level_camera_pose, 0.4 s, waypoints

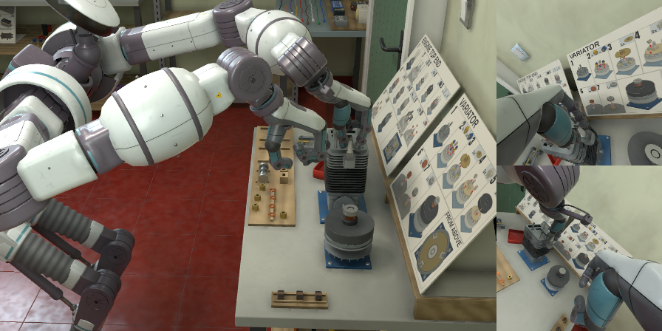R 91 610 1065, 0 100 0, 96 0 29, 8, tips 24 38 133, 26 79 135, 8 54 93. L 233 672 1291, 6 100 0, -89 5 -46, 0, tips 9 -47 153, 36 -66 154, 9 -56 87. Base. Camera 896, -1 49 87, 100 1 0
R523653516500600500596500529008t500500500i500500500m500500500 L558668573506600500411505454000t500500500i500500500m500500500 B500500500

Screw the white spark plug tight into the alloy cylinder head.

Rm501500500 L558668573506600500411505454006t513509500i487490500
